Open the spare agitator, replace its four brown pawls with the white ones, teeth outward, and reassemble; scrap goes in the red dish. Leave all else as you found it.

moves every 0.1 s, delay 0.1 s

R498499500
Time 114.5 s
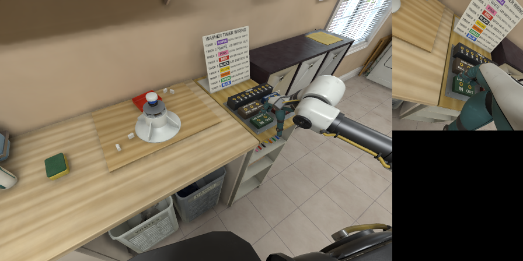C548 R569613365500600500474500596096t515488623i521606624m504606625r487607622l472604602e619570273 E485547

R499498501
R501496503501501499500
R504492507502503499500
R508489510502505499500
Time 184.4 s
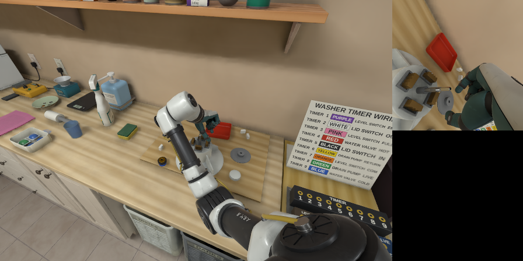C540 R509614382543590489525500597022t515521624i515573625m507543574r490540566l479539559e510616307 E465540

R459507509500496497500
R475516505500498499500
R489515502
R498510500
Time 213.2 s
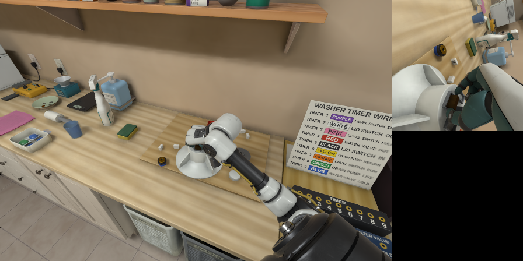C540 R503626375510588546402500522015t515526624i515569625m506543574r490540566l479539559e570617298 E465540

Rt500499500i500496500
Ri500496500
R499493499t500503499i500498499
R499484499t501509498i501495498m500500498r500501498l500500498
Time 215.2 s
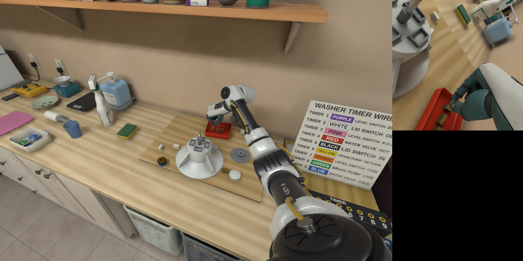C540 R525634421506596527403500523000t515540624i516552626m507544574r490540566l479539560e552597326 E465540

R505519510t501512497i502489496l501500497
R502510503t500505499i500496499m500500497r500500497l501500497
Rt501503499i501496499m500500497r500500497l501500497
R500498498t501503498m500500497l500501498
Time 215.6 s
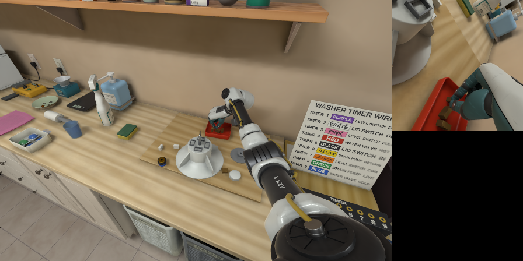C540 R526640424506596526403500523000t515542624i516553626m507544571r490540563l479539556e548594329 E465540

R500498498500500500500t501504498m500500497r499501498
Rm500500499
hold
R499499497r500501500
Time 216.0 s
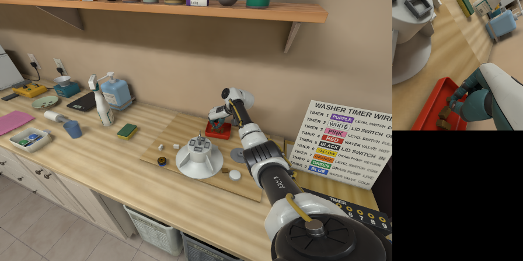C540 R526640424506596526403500523000t515541624i517552626m507544568r490541560l479540555e548594329 E465540

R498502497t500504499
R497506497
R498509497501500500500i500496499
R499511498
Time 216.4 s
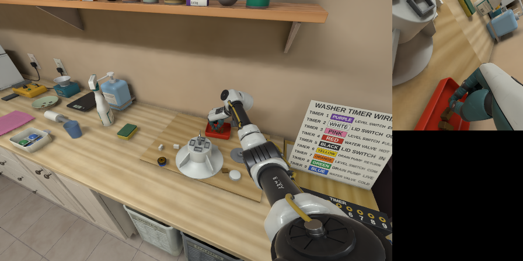C540 R525643424506596527403500523000t515541624i517552626m507544568r490541561l479540555e547595328 E465540

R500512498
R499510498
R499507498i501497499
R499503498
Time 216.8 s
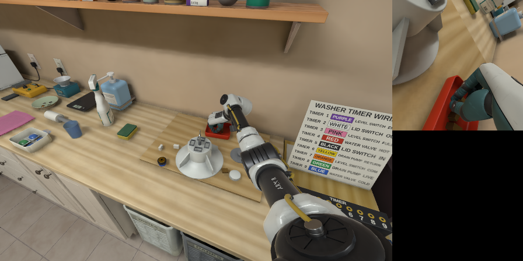C540 R525648424506596527403500523000t515540624i517552626m507544568r490541561l479540555e546595329 E465540

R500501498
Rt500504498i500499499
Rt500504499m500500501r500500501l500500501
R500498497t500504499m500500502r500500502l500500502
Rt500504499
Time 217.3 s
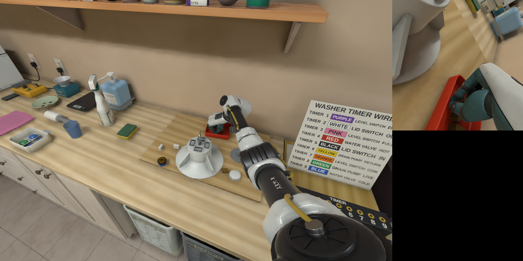C540 R525649424506596527403500523000t514539624i517550625m507544569r490541561l479540555e546595329 E465540

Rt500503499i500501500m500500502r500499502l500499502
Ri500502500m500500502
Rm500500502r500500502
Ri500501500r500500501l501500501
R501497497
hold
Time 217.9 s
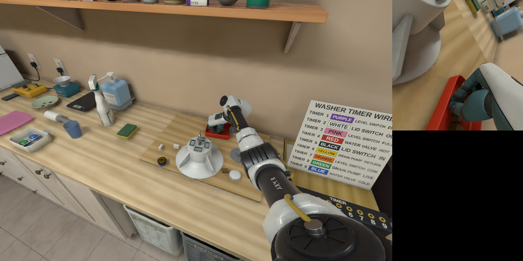C540 R525649424506596527403500523000t514539625i517550625m507544572r490541564l479539558e546595328 E465540

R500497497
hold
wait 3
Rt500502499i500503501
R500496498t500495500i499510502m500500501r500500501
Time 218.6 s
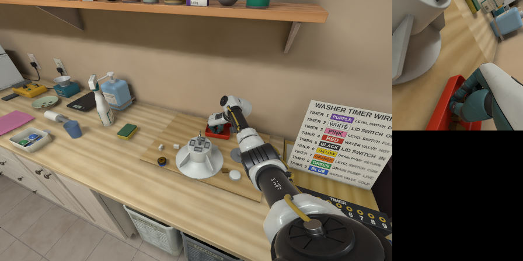C540 R525649423506596527403500523000t514539625i517550625m507544572r490540564l479539558e546596328 E465540

Rt500485500i498522503m500500502l500500501
Rt500481500i498521500r500500501
Rr500500501l500500501
Rt500494499
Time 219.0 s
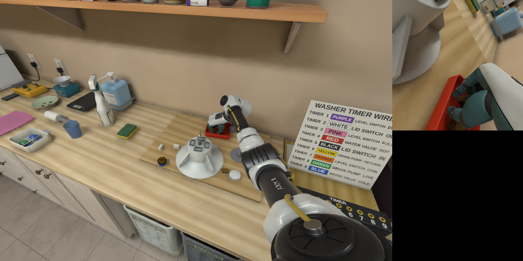C540 R525649424506596527403500523014t514526624i516567629m507544574r490540565l479539559e546596328 E465540

hold
Rt501500500i500500499
R500494497
R500487497t500501501
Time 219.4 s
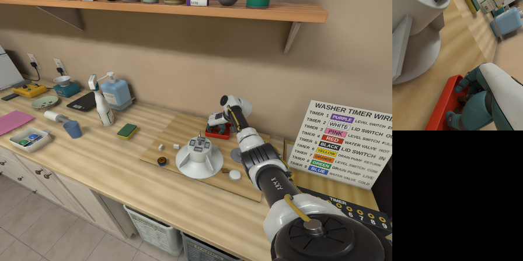C540 R525649424506596527403500523023t515520624i515573626m507544574r490540566l479539559e546596328 E465540

R500480494500502500500
R500475488499505500500t500501500
R502477479498510501500t501503500i500498500
R503481472497518501500t500507499i500493499m500500498r500500498l500500499
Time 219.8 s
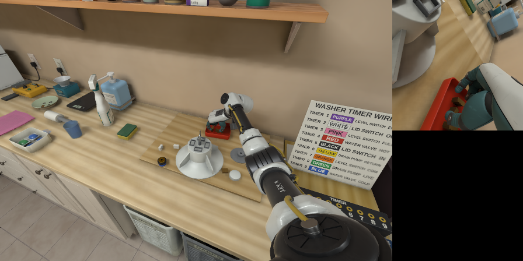C540 R526642422507596526403500526022t515521624i515573625m507544574r490540566l479539559e551598326 E465540

R503486467496523502500t500502500i500499500m499500500r500499500l501500500
R502488464495527503500t500506499i500495499m500500499r500500499l500500499
R502490462495529504500t500498500i500501500m500500501r500500501l500500501
R501493461496530505500m500500501
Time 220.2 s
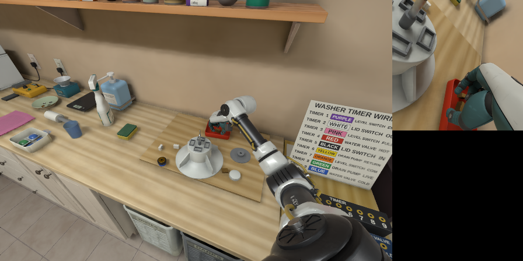C540 R527636409512598519415500553015t515526624i516569625m506544573r490540565l479539559e567605315 E465540

R502495461496530505500
R503497461496531505500i499501501
R504499461496531505500
R504503461497531506500
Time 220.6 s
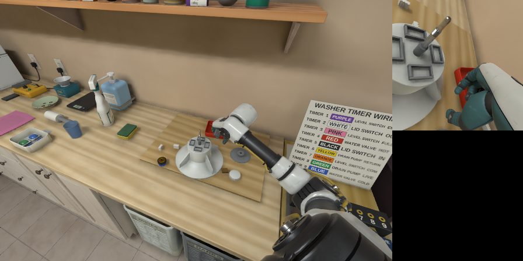C540 R529635391511599507451499587018t515524624i515570625m506544574r490540566l479539560e583604302 E465540

R504505462498530506500
R504507462498530506500
R503509464498528506500
R503512467499525505500
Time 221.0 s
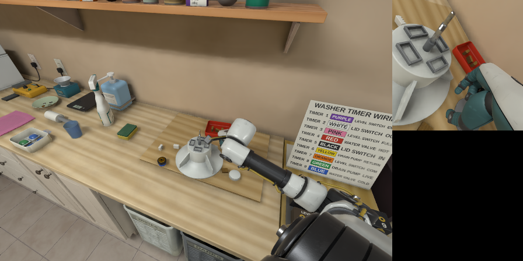C540 R531637375504600501491499600018t515524624i515571626m506544574r490540566l479539560e588606294 E465540

R502513473499519503500
R501512482499511501500
R499510490500505500500
R499506496
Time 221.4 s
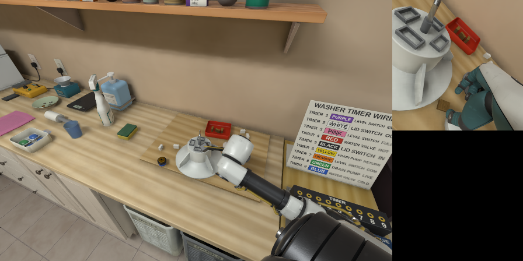C540 R532642366500600500513500599018t515524624i515570626m506544574r490540566l479539560e586613287 E465540

hold
hold
hold
hold
hold
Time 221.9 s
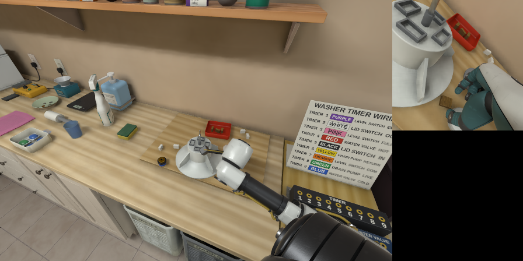C540 R532644365500600501515499599018t515524624i515570626m506544574r490540566l479539560e584615285 E465540

R498499501
R497500502
hold
hold
hold
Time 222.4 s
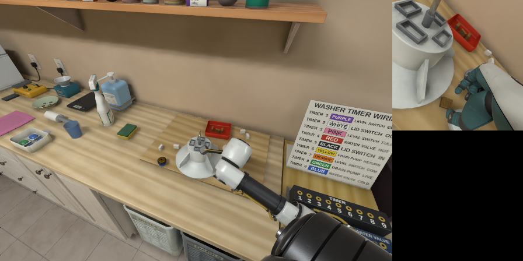C540 R532644366500600501515499599018t515524624i515570626m506544574r490540566l479539560e583616285 E465540

R499505501499500501500
R499511502
R499514501
R498512500
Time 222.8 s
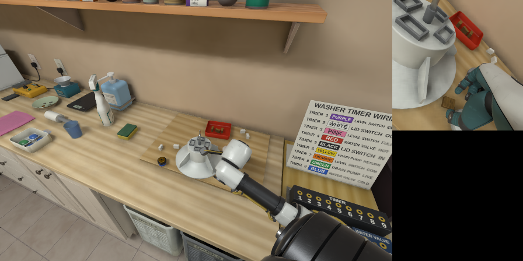C540 R532648366499600500515501599018t515524624i515571626m506544574r490540566l479539560e582618284 E465540

R498509500
R499505500t500504501i500493500
R499503500
R499502499t500505500i501493499
